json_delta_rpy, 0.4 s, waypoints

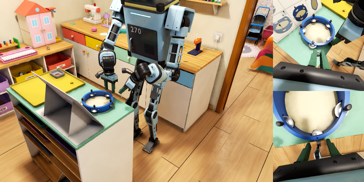R 439 13 838, 0 1 -100, 2 -100 -1, 52. L 469 147 898, 28 -58 -76, -90 -43 -1, 11. Base. Camera 1280 901 1608, -66 -52 -54, -63 78 3

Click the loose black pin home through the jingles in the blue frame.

{"right": {"position": {"x": 4.1, "y": -0.1, "z": 12.4}, "rotation": {"roll": -0.5, "pitch": -0.1, "yaw": 20.2}, "grip": 0.57}, "left": {"position": {"x": 0.0, "y": 0.0, "z": -0.2}, "grip": 0.00}, "base": {"forward": 0.1, "left": -0.2, "turn_left": 0.0}}
